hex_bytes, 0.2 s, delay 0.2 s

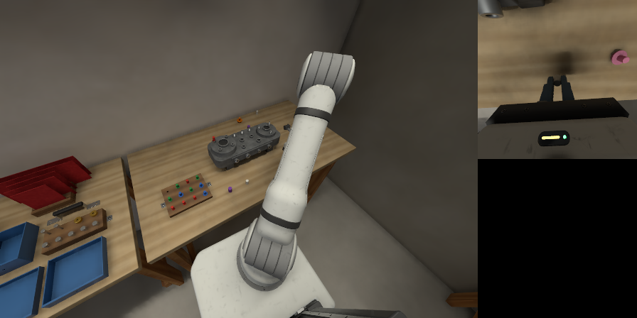R 271 677 584, 0 100 -1, 87 1 50, 14. Base. Head -26 49. Camera 725, 0 76 65, 100 0 0

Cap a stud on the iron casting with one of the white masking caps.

9A97B66347F8800800E22800800800800800
